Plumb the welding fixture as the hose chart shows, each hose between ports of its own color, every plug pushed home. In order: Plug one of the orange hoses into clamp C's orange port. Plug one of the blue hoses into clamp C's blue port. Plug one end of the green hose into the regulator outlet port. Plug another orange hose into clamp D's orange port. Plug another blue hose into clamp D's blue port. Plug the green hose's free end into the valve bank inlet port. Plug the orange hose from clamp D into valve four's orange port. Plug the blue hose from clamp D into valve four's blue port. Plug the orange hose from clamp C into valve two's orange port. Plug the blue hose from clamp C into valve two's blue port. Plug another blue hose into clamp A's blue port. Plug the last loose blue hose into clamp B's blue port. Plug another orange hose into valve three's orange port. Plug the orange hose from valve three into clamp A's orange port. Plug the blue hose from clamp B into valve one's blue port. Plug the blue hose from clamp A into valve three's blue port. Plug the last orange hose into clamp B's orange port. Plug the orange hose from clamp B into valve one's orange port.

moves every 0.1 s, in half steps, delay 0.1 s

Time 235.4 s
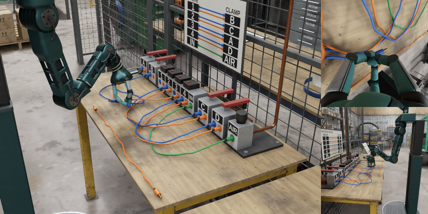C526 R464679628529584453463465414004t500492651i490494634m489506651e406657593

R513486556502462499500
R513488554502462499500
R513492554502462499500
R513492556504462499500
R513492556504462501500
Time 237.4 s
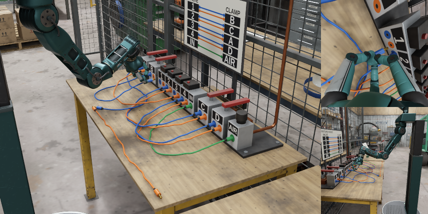C526 R481679689547584527580472447004t500492651i490494634m490506650e427644616

R511518518502488501500
R510510507
R506504502
R500502500
hold
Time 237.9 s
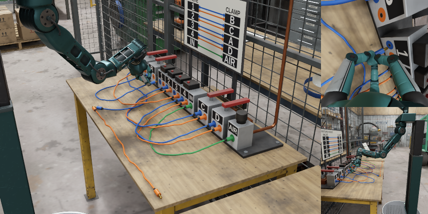C526 R484683694543584532585473455004t500492651i490494634m490506650e430640618

hold
hold
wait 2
R504500501493500508500
R507500504489498516500
R511498505492498514500
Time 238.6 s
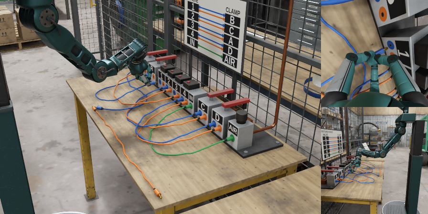C526 R484684694540587530586475456004t500492651i490494634m490506650e431639619

R511498505495500509500
R511498505
R511498505
R511500505
R511500505
